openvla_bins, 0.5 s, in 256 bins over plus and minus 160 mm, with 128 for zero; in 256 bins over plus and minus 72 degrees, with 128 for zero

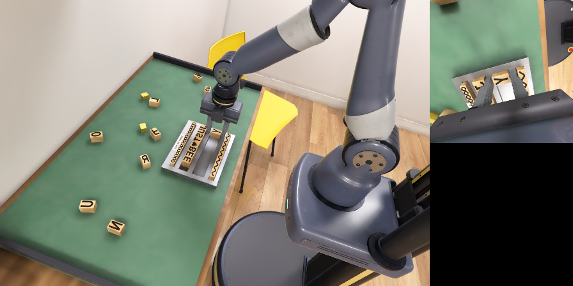R 4 -36 834, -15 66 73, 94 31 -9, 36. Base. Camera 627, 15 -67 -73

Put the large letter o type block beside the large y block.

128 115 112 128 128 128 84 128 128 128
